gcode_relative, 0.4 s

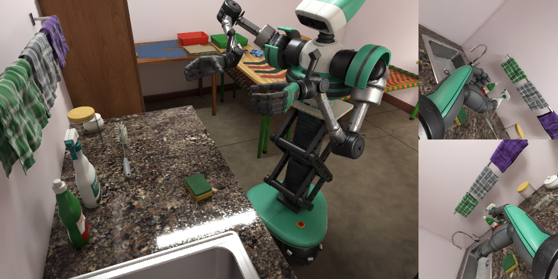R 589 -118 495, 71 71 -1, 71 -71 1, 96, tips 15 -12 123, 21 106 124, 4 106 125, -13 107 122, -28 104 102. L 588 118 495, 71 -71 -1, -71 -71 0, 50, tips 15 -15 124, 21 -79 125, 4 -79 125, -12 -80 122, -27 -82 109. Base. Camera 1145 580 826, -52 -63 -57, -77 64 -1

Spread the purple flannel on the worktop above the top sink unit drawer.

T1 G91 G1 X-0.3 Y0.3 Z0.1
T2 G91 G1 X-0.2 Y0.3 Z0.0 A0.0 B0.0 C0.0 S50.0
M100 (base) 9.4 -9.3 -1.0
